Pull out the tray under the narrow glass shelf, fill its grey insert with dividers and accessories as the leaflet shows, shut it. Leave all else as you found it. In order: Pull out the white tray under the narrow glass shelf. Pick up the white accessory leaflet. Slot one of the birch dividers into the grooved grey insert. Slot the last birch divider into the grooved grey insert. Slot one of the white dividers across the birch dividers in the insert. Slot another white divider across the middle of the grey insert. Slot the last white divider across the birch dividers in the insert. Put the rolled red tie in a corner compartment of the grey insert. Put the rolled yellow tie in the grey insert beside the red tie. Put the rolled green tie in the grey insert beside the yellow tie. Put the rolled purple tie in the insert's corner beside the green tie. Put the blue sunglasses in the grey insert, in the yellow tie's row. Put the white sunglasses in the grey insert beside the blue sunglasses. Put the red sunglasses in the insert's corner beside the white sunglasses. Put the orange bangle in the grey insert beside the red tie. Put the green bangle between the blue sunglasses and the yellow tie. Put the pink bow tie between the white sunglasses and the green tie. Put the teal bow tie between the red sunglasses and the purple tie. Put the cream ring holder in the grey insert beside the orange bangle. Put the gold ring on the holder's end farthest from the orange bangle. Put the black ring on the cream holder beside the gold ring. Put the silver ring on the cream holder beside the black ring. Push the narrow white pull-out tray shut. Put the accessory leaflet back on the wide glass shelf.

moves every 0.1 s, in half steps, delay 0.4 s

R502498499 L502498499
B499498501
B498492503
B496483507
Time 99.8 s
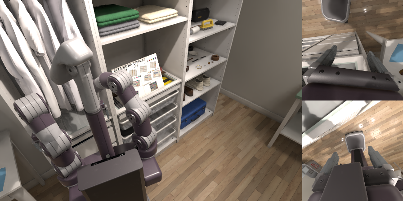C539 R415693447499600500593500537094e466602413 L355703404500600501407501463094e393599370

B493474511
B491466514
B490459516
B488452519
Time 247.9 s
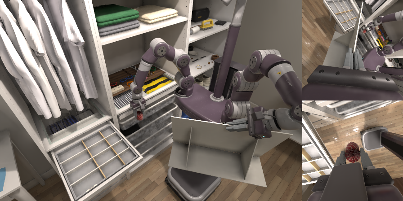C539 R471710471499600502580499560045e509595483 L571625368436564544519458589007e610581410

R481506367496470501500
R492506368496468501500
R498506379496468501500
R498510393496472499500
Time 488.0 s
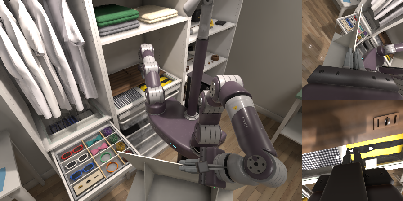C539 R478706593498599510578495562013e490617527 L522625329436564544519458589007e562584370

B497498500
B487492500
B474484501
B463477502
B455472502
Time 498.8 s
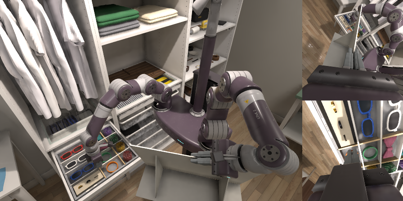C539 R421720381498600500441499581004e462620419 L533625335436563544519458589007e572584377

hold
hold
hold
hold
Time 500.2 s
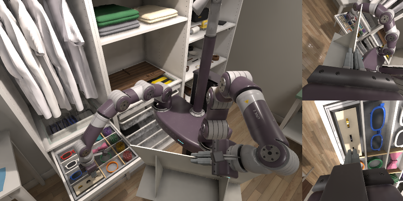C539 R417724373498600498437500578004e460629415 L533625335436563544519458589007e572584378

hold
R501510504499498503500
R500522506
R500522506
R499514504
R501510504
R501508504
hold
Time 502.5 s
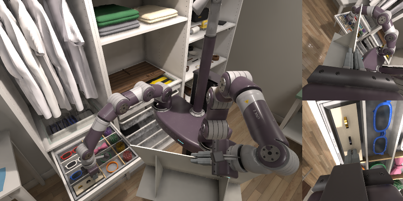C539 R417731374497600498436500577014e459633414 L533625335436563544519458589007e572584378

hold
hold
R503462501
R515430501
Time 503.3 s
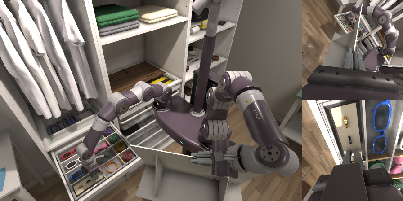C539 R417728374497600498436500577013e460631415 L532625335436563544519458589007e572584378

R627504496503500495500
R618514499503500495500
R577546504
R532574508
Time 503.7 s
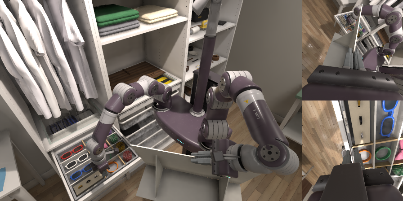C539 R435721373497600498436500577013e470618414 L533625335436563544519458589007e572584378

R499572517501500497500
R482548527502500499500
R475524533503500501500
R474506536501500504500
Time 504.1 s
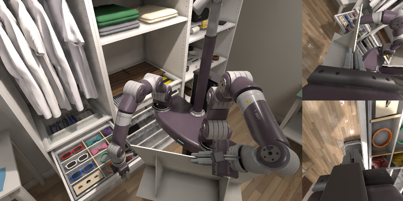C539 R458728372499600500437499577013e480618409 L533625335436563544519458589007e572584377

R465500547504500507500
R450500565509500508500
R441500576511500509500
R436500580511500509500
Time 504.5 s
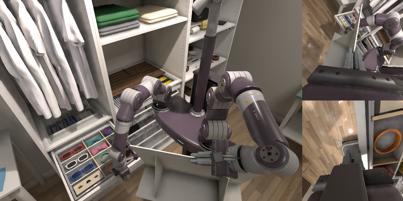C539 R455737376499600502437498577013e477622409 L532625335436563544519458589007e572584377

R436500580511500509500
R437502578512500511500
R439502577512500511500
R439500577511500509500
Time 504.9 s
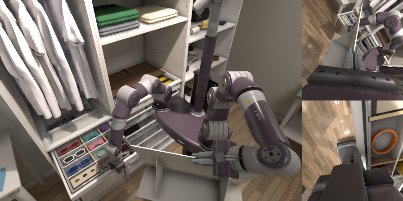C539 R444737390493600507437490577013e470621415 L533625335436563544519458589007e572584378

R437500578511500509500
R437500578512500511500
R437500578512500511500
R437500576512500511500
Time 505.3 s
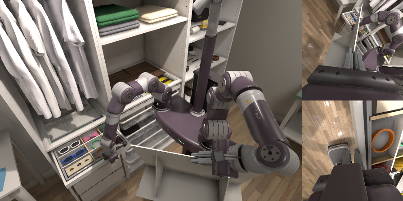C539 R432738404488598514437481576013e465622420 L533625335436563544519458589007e572584377

R437500576512500511500
R437500576511500509500
R438500575511500509500
R441500570511500509500
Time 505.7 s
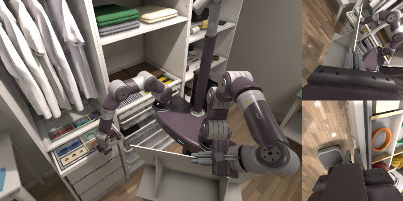C539 R419738421481596522439471574013e458623428 L533625335436563544519458589007e572584377

R450500559
R459498549
R466498543
R467498540
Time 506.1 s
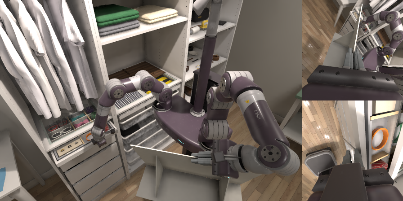C539 R406739437475592530441461571013e452627436 L533625335436563544519458589007e572584377

R473498534
R478498528
R482498523
R485498520
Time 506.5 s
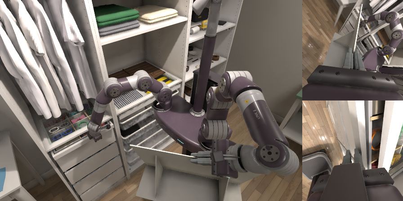C539 R395739449473591532442458570013e447629444 L533625335436563544519458589007e572584377

R492498513
hold
hold
hold
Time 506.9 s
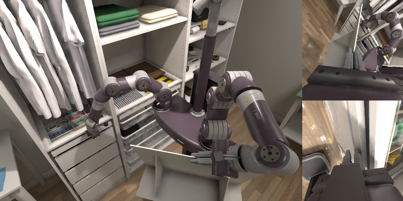C539 R391739454473591532442458570013e445630446 L533625335436563544519458589007e572584377

R521482474
R549464446501502502540e529458461 Le499502498
R576448450496512501540
R589436470490522501540
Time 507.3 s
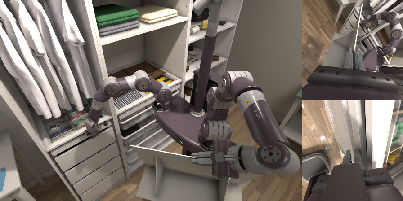C539 R391739454473591532442458570012e445630447 L533625335436563544519458589007e572584377

R597426500486532503540
R604420522484540501500
R606418534481544500500
R605418537481546500500
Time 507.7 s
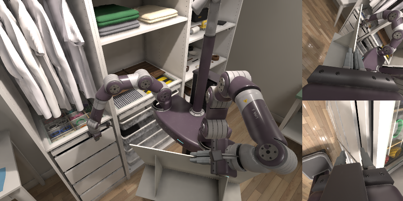C539 R399732447474591532445458572053e451622442 L532625335437564544519458589007e572584378

R603420544481548500500
R603422550479550501500
R597428565479550501500
R590434580481552500500e597442558 Le500502500
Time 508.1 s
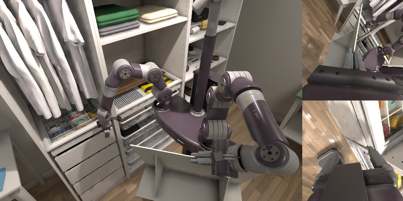C539 R420716449479594527467467589093e466603447 L533625335436563544519458589007e572584377

R579444594484552497500
R570452603485552492500
R560462613487552492500
R552470618489550493500
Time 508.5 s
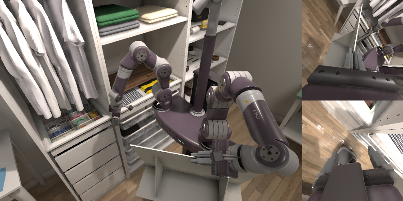C539 R441699460484597518501482598093e488586460 L533625335437563544519458589007e572584377

R545476622489548493500
R540478626489548493500
R538478628491548492500
R535480619492544494500
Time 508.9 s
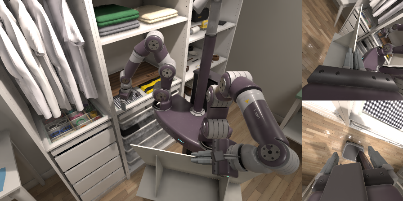C539 R457688485492599509542495591093e506578469 L533625335436563544519458589007e572585377

R524488574496528495500
hold
R503500501
hold
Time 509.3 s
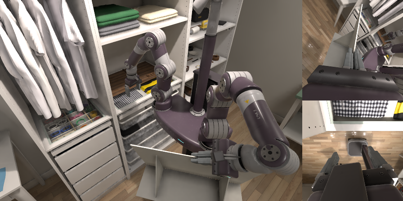C539 R465683508497600502567500574093e504578475 L533625335436563544519458589007e572585377

hold
hold
hold
R498500501
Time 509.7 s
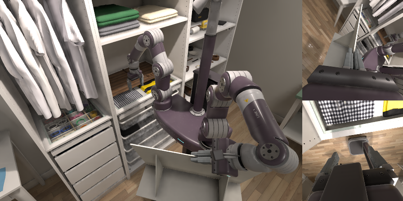C539 R468682518499600500576500565093e502579479 L533625336436564544519458589007e572585377

hold
R499500498
hold
hold
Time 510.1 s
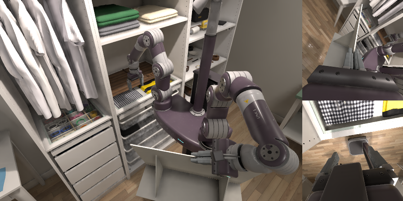C539 R468682518500600501576500565093e502579479 L533625336436564544519458589007e572585377

B500500498
B499501494
B499502487
B498503480
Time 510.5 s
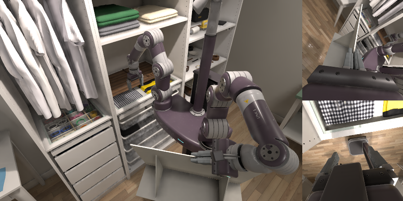C539 R468682518500600501576500565093e502579479 L533625335436564544519458589007e572585377

B498504473
B497505466
B496505460
B496506454
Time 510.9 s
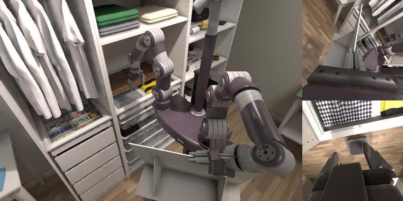C539 R470682520500600501577500563093e503579480 L530625336438564546522458588007e571585377

B496508448
B495509442
B495509437
R502498499 B495509433
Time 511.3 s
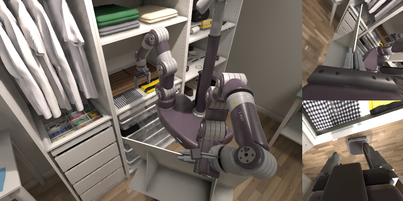C539 R484682529500600501585500553093e512579485 L520625339444564553533458585007e566585374

B494510429
B494511425
B494512421
B494512419
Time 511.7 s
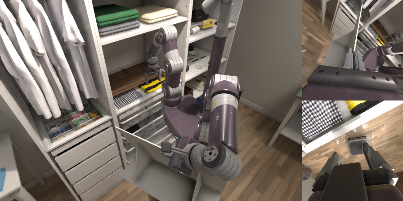C539 R503682537500600501592500539093e521579489 L508625344453563561546458578007e560585372

B493512417
B493512416
B493512415
B493512415
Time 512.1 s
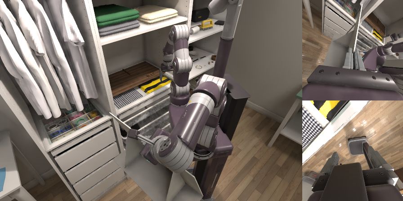C539 R531682544500600501599500517093e538579493 L493625355468564570562458566007e549585370

B493513414
B494513416
B494512418
B494512419
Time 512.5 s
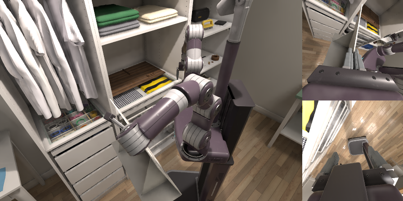C539 R564682544500600501600500492093e557579493 L479625370487564576577458548007e538585371

B494511422
B494511425
B494510428
B494510433
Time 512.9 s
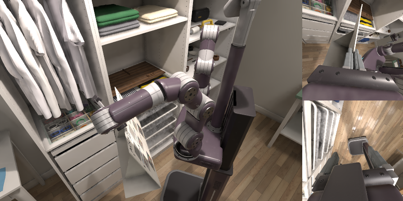C539 R595682535500600501594500467093e576579488 L469625388506563577587458527007e526585375

B495509438
B495508443
B496507448
B496507454
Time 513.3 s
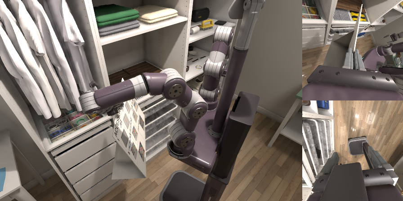C539 R620682522500600501585500447093e591579479 L465625406523564574591458508007e517585380

B497506460
B497505467
B498504473
B498503480
